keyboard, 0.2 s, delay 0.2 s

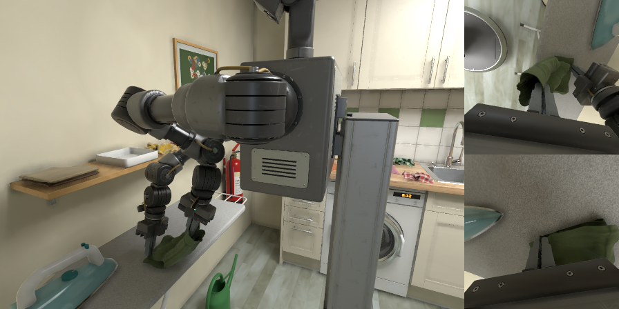R -302 538 777, -19 98 -11, 41 18 89, 3. L -142 432 729, -31 94 15, -84 -34 41, 4. Base. Camera 1451, 0 23 97, 100 1 0

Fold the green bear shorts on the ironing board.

R> z2 L> x4
